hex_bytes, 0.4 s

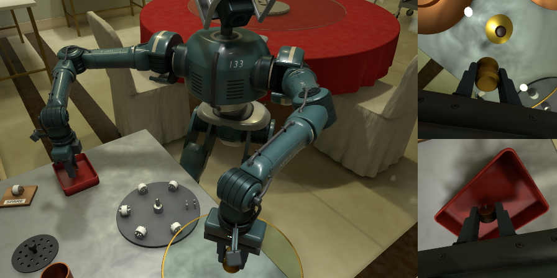R -441 715 786, 0 100 1, -11 -1 99, 27. L 50 611 396, -1 100 1, -94 -1 34, 34. Base. Camera 1491, 0 60 80, 100 0 0

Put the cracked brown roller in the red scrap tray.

7FF8068C37F67FE8019F3800800800800800800D6C800800800
